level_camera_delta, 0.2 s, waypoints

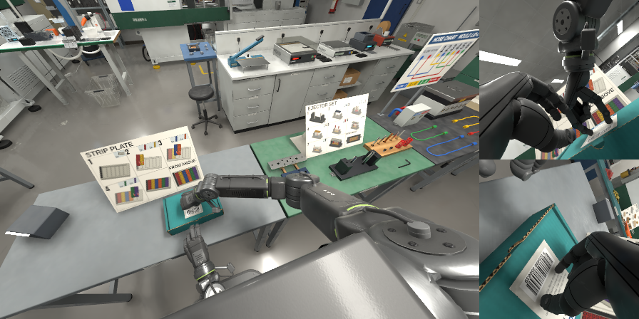R -203 653 287, -11 95 29, -93 0 -36, 19, tips 12 17 105, 13 60 105, 5 37 63, -8 33 55, -18 33 50. L -156 615 175, -37 50 79, 26 87 -43, 18, tips 12 -24 105, 20 -54 105, 5 -55 105, -8 -34 55, -18 -33 50. Base. Head -19 50. Camera 729, 0 77 64, 100 0 0

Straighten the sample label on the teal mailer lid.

R503497494500500500499t501501500i500500501m500500499l500500499 L499501501500500500501t500500500i500500500m500500500r500500499l500500500 B500500500 E500500
